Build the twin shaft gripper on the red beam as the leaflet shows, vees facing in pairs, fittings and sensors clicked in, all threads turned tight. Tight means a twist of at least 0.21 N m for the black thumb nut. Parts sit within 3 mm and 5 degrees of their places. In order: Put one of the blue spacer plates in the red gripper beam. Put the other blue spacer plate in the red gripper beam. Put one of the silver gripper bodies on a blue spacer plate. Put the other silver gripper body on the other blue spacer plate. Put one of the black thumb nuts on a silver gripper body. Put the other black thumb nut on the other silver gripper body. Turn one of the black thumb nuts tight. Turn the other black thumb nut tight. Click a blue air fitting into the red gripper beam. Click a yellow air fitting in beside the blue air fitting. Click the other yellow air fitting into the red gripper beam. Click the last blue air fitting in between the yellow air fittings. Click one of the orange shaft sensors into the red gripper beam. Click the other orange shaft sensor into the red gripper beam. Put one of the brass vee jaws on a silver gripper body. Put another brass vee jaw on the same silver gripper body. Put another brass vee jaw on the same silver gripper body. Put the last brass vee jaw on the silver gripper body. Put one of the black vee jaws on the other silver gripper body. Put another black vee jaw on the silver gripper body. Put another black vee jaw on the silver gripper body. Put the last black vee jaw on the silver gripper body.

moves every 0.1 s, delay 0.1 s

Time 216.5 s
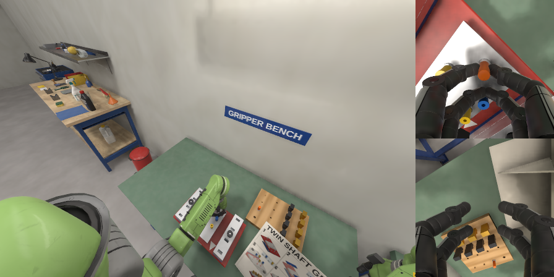C540 R623662260500600500410500456036t519474646i518526646m482526646r482475646e558622228 L507694328500600499600500505007t518510646i518487646m482497646r482506645e461637266

R512504535t500501500i500497500m500498500r500502500 L499498499t500501500i500499500m500499500r500501500
R515505542t500506499i500491498m500491498r500509498 L499498499t500501500i500498500m500499500r500501500
R517506546t500498501i500504501m500503501r500496501 Lt500501499i500498499m500499499r500501499
R517506546 L499497499t500501499i500498499m500498499r500502499
R516506546 L499490499t500508499i500492500m500488500r500510500
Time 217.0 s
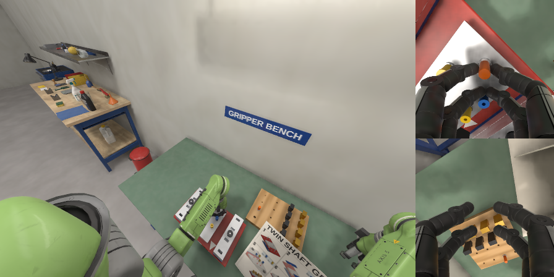C540 R632666284499600499410499456029t519477646i518522646m482522646r482479646e572623241 L507693328500600500600500505014t518514646i518484646m482494646r482509646e461637267

R515506545 L498480500t500512500i500488501m500482501r500514501
R513506538 L491469503t500510500i500491501r500513501
R510506529 L482463507500499500500t500504501i500496501
R504504515 L471467512500496500500i500501500m500495500
R500501504 L461476516499493501500i500501500r500502500
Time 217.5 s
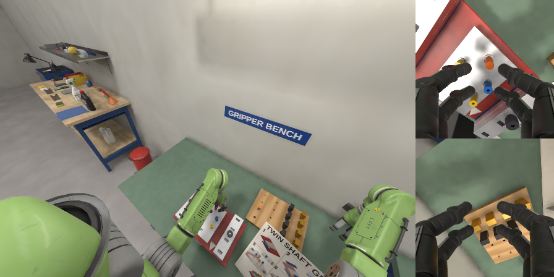C540 R639670302499600500410499456032t519476647i518524646m482524647r482476646e581621252 L500678331500600500600500508034t518524647i518475647m482477647r482524646e460632267

L456485519499492501500
L454491520500492500500
R499499500 L453494520500491500500
L453496519500491501500
L452497516500491501500
